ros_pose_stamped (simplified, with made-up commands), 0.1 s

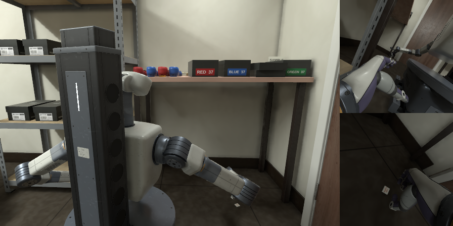R 580 -451 64, -1 0 -100, 70 -71 -1, 20, tips 16 23 106, 17 72 107, 6 43 74, -10 41 66, -21 39 60. L 195 277 210, -45 -86 -24, -79 51 -34, 96, tips 15 12 123, 21 -106 124, 4 -106 125, -13 -107 122, -28 -104 102. Base. Camera -588 -461 854, 90 37 -21, 38 -93 0
right_pose: {position: {x: 0.5796, y: -0.4507, z: 0.0636}, orientation: {x: -0.925, y: -0.380, z: 0.002, w: 0.002}}
right_gripper: {position: 0.0198}
right_thumb: {thumb_x: 0.0164, thumb_y: 0.0226, thumb_z: 0.1063}
right_index: {index_x: 0.0167, index_y: 0.0718, index_z: 0.1071}
right_middle: {middle_x: 0.0059, middle_y: 0.0431, middle_z: 0.0741}
right_ring: {ring_x: -0.0098, ring_y: 0.0405, ring_z: 0.0659}
right_little: {little_x: -0.0214, little_y: 0.0390, little_z: 0.0601}
left_pose: {position: {x: 0.1945, y: 0.2770, z: 0.2099}, orientation: {x: 0.283, y: -0.734, z: 0.407, w: 0.464}}
left_gripper: {position: 0.0960}
left_thumb: {thumb_x: 0.0151, thumb_y: 0.0120, thumb_z: 0.1231}
left_index: {index_x: 0.0211, index_y: -0.1057, index_z: 0.1242}
left_middle: {middle_x: 0.0040, middle_y: -0.1062, middle_z: 0.1253}
left_ring: {ring_x: -0.0125, ring_y: -0.1069, ring_z: 0.1215}
left_little: {little_x: -0.0281, little_y: -0.1044, little_z: 0.1022}
base: {forward: 0.0000, left: 0.0000, turn_left: 0.000}

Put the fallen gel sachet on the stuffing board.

right_pose: {position: {x: 0.5890, y: -0.4508, z: 0.0466}, orientation: {x: -0.927, y: -0.376, z: 0.002, w: 0.002}}
right_gripper: {position: 0.0200}
right_index: {index_x: 0.0163, index_y: 0.0719, index_z: 0.1071}
right_middle: {middle_x: 0.0059, middle_y: 0.0431, middle_z: 0.0740}
right_ring: {ring_x: -0.0099, ring_y: 0.0405, ring_z: 0.0652}
right_little: {little_x: -0.0212, little_y: 0.0390, little_z: 0.0603}
left_pose: {position: {x: 0.1945, y: 0.2770, z: 0.2099}, orientation: {x: 0.283, y: -0.734, z: 0.408, w: 0.464}}
